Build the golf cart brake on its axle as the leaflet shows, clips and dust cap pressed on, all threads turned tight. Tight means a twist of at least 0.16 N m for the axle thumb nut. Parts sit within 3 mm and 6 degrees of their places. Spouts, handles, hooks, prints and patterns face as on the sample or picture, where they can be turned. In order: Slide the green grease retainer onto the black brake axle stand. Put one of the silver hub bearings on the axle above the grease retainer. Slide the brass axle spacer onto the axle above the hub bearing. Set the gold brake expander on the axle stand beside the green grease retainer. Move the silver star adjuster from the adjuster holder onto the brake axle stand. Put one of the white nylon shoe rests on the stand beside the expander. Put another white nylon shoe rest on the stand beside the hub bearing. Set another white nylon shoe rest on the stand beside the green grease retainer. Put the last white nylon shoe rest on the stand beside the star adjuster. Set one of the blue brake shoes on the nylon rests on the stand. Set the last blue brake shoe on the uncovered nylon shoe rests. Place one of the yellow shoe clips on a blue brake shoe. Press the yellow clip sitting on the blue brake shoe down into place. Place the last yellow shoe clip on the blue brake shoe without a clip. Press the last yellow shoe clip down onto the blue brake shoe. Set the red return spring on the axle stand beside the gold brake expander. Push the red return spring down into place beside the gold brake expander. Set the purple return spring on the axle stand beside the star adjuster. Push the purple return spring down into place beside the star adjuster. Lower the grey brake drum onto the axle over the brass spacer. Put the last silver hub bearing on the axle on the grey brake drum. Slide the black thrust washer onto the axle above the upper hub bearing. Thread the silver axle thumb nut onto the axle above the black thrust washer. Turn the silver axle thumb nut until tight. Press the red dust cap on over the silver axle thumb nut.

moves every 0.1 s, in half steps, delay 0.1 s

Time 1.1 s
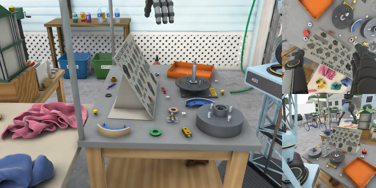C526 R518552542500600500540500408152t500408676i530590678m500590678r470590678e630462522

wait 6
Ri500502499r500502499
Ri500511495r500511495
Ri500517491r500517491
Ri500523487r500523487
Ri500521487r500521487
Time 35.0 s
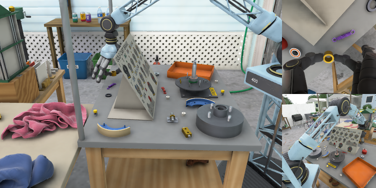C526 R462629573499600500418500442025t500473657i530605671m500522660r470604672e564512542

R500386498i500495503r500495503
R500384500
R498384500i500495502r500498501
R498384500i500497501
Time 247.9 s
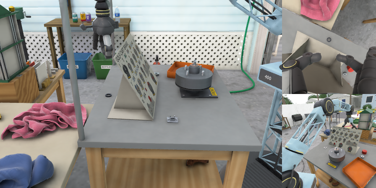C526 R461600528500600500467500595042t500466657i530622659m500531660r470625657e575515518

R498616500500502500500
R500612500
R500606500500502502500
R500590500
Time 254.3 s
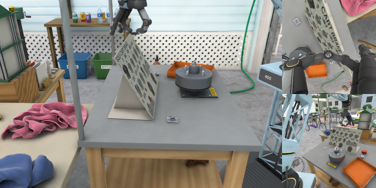C526 R500568529499600500412499548023t500474658i530600675m500520660r470597676e616475521

R610514506500462498500
R608522506500464498500
R606526508498464498500
R604530508498464498500
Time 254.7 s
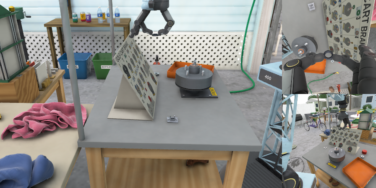C526 R523571531499600500403499522023t500474658i530600675m500520660r470597676e635466522

R602536510500464498500
R602540510500464498500
R600544510500464498500
R598546510500464498500
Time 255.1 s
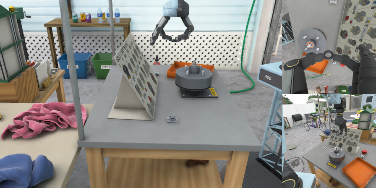C526 R545579533499600500400499495023t500474658i530600675m500520660r470597676e651461522

R590552510500464498500
R582554509500466498500
R558552506500472500500
R532546501500478500500
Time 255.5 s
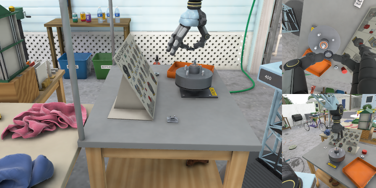C526 R563591535500600500405500470023t500474658i530600675m500520660r470597676e660459522

R512536500500488498500
R504528502
R500516502
R500510500
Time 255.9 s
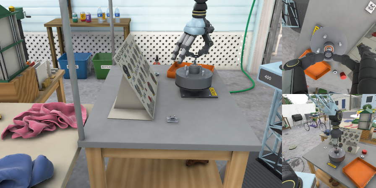C526 R565598535500600500407500463023t500474658i530600675m500520660r470597676e657460522

R500506498
R500506500
R500502500
hold
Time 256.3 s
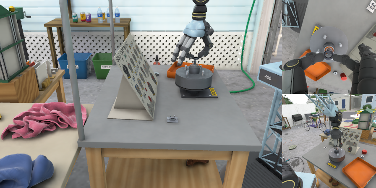C526 R565599535500600500407500463023t500474658i530600675m500520660r470597676e656460522

hold
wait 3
R498506500500500504500
R496510500500500506500
R498512500
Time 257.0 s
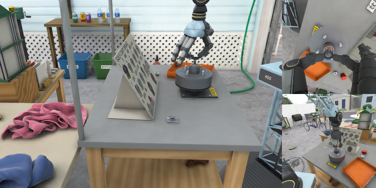C526 R565600535498600500407498463023t500474658i530600675m500520660r470597676e656460522

R498514500
R500522500
R500526500
R500522500
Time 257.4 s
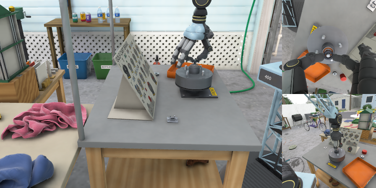C526 R565604535498600500407498463023t500474658i530600675m500520660r470597676e654460523

R502516500
R502510500
hold
hold
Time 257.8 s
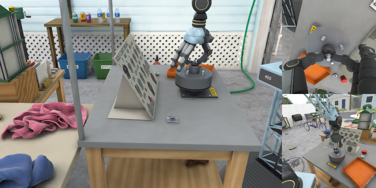C526 R565607535498600500407498463023t500474658i530600675m500520660r470597676e652461523

hold
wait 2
R498500500
hold
hold
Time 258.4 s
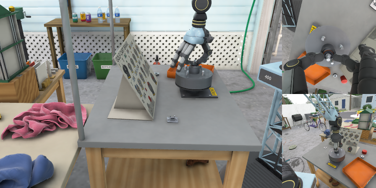C526 R565607535497600500407498463023t500474658i530600675m500520660r470597676e652461523

hold
Rt500502499m500497498
Rt500499500m500499500
Rm500501500
hold
Rt500498500m500502500
Rt500496500i500512492m500506500r500513492
Rt500494500i500518488m500508500r500520488
Rt500496500i500519487m500507500r500520487
Ri500515489r500515489
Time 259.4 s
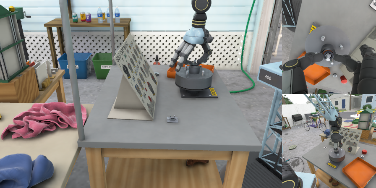C526 R565607535497600500407498463033t500470658i530612667m500526660r470612668e652461523

Ri500509493
Ri500505495r500505496
Ri500503497r500505496
R500494500500498500500t500498500m500502500r500505496
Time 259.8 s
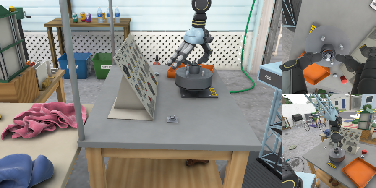C526 R565607535497600500407498463037t500468658i530623659m500529660r470619662e652461523

R500482502500494500500r500505496
R494476510500486500500m500502500
R483478523500474500500r500503497
R473488537500466500500
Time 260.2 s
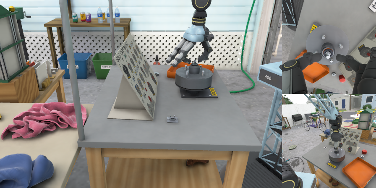C526 R564603536497600500410497456041t500467658i530624657m500531660r470623658e653460523

R466496547500462500500
R466504551500462498500
R464508553500464498500
R460512556502464500500
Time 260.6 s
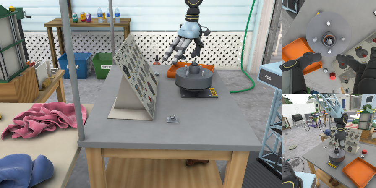C526 R557603546498600499426498433041t500467658i530624657m500531660r470625657e645463528

R460516558502462500500
R460518558502462500500
R460520558500464500500
R458520558500464502500
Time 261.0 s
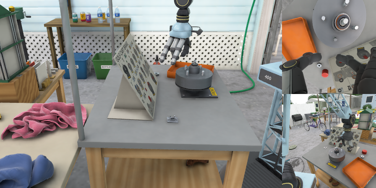C526 R548606558499600499447499415041t500467658i530624657m500531660r470625657e635467534

R458520560502464502500
R458522560502462500500
R458524558502462500500
R460526558502464502500
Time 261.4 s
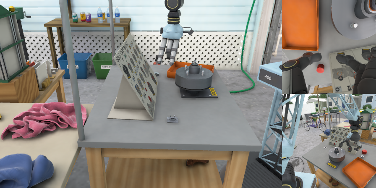C526 R539611571500600499472499404041t500467658i530624657m500531660r470625657e625473543

R462526555500464502500
R464528553500462500500
R464532551502462500500
R466534547502464502500
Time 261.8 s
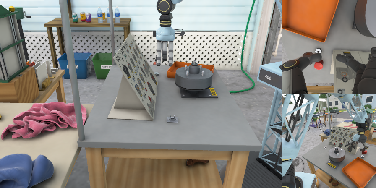C526 R531617582500600499500499400041t500467658i530624657m500531660r470625657e617480552

R470536545502464502500
R472542541502462500500
R475546533500462500500
R483548523500468502500
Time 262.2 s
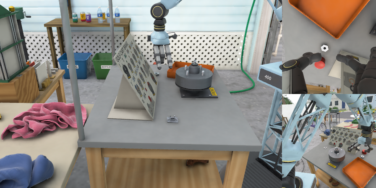C526 R524625591501600500527500404041t500467658i530624657m500531660r470625657e611488561

R491548514500476502500
R496540506502484502500
R498530502
R502518500
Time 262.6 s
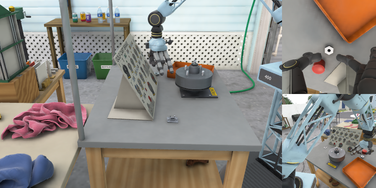C526 R522634594500600500542500409041t500467658i530624657m500531660r470625657e607492565

R502512498500500500500
R500508498
R500504500
hold
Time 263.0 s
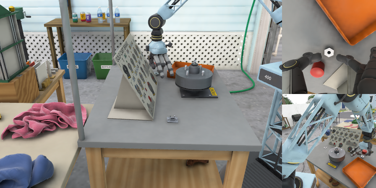C526 R522637594500600500543500409041t500467658i530624657m500531660r470625657e606493566

hold
R500500500
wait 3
R502508498
R502516498
R500524500
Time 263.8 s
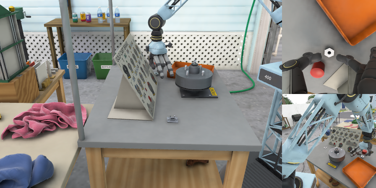C526 R523638594500600500542500409041t500467658i530624657m500531660r470625657e606494566

R500528500
R500526500
R502518500
hold
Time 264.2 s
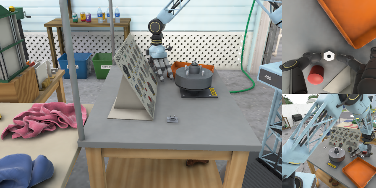C526 R523643594500600500542500409041t500467658i530624657m500531660r470625657e604496567

hold
hold
Rt500504500m500496500
Rt500506500m500495500
R500500498m500495500
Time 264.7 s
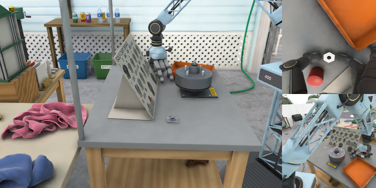C526 R523644594500600500542500409039t500468658i530624657m500530660r470625657e604496567

Rm500495500
Rt500503500m500495500
Rm500495500
Rt500499500m500498499r500499501
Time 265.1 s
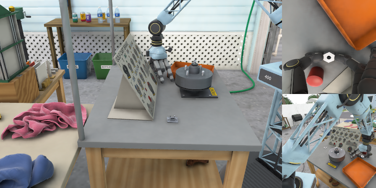C526 R523644594500600500542500409029t500472658i530624657m500524661r470625657e604496567

Rt500503498i500495505m500493496r500494505
Rt500506496i500493506m500488493r500493506
Rt500507496i500493506m500487493r500493506
R500496500t500509497i500491507m500486495r500492506
R500488502i500492506m500487495r500492506
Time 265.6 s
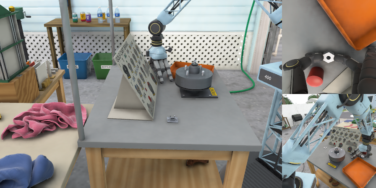C526 R523644594500600500542500409026t500473657i530617663m500523659r470619662e604496567

R500480502i500493505r500492506
R500472500i500496503r500492505
R502454492r500492505
R505430486500502500500i500501499r500492505
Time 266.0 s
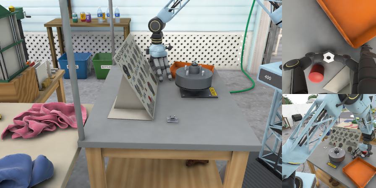C526 R523639594500600500542500409026t500473657i530607671m500523659r470609669e607493566

R511410472500504500500t500508496r500492505
R520406457500506500500
R526412439500506500500i500497501
R531422425500506500500i500496502
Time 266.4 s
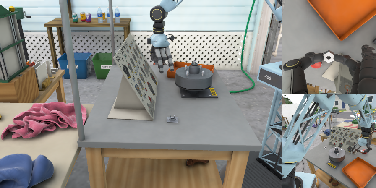C526 R526621587499600500540500408026t500473657i530607670m500523659r470600674e617482557

R535434415500506498500i500495503
R537444411500506498500i500494503
R540450407
R544454406498504498500
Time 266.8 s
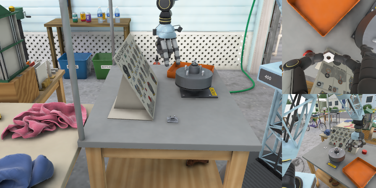C526 R533608569499600501536501407026t500473657i530601674m500523659r470599675e628472545

R548456408498506498500i500496501
R553456412
R561456416500504500500i500496501
R569456425500506500500
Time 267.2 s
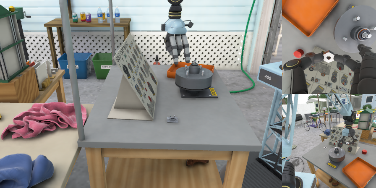C526 R544598550499600501533501406026t500473657i530596675m500523659r470599675e642464534

R577462433498506498500
R584472445498504498500
R574494461498504498500
R549520476498504498500
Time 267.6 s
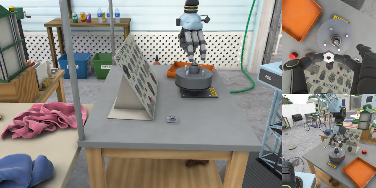C526 R561591537499600501529501404026t500473657i530594676m500523659r470599675e659459525

R520534491
R506532498
R500520500
R500514500
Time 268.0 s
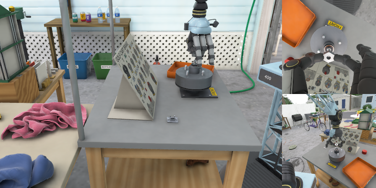C526 R565597535500600500528500404026t500473657i530594676m500523659r470599675e658460525

R500510500
hold
R500502500
hold
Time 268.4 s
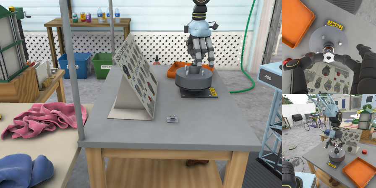C526 R565599535500600500528500404026t500473657i530594676m500523659r470599675e657460526

hold
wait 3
R500506500504500500500
R500512498506502500500
R500516498
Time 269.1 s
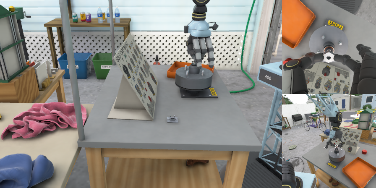C526 R565600535500600502528502404026t500473657i530594676m500523659r470599675e656460526

R500514500502500500500
R500514502
R500514500
R500510498
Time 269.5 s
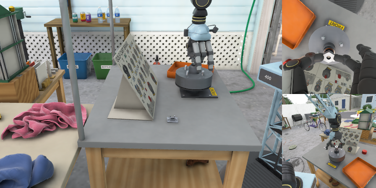C526 R565603535500600503527503404026t500473657i530594676m500523659r470599675e654461526

hold
R500500500
hold
R500500500500506500500
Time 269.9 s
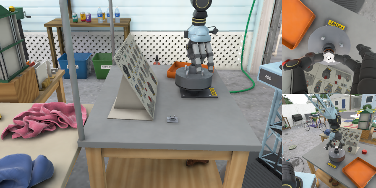C526 R565604535500600503527503404026t500473657i530594676m500523659r470599675e654461527

R500500500500534500500
R500500500500564502500
R500500500500580502500
R500500500500584502500
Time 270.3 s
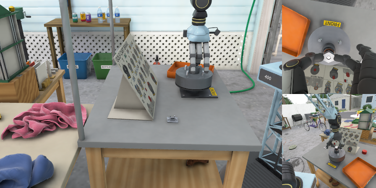C526 R565604535500600503488503401026t500473657i530594676m500523659r470599675e653461526

R500502500502584502500
R500500500502584502500
R500500500500584502500
R500500500500584502500
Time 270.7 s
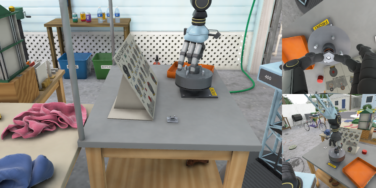C526 R565604535500600503433502426026t500473657i530594676m500523659r470599675e653461525

R500500500500584504500
R500500500500584504500
R500500500500584502500
R500500500500584502500
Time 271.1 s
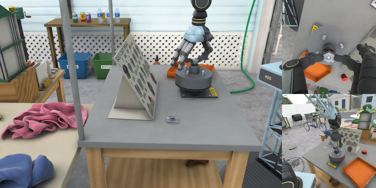C526 R565604535500600503402501479026t500473657i530594676m500523659r470599675e653461524

R500500500500584502500
R500500500500584502500
R500500500502584502500
R500500500502584504500
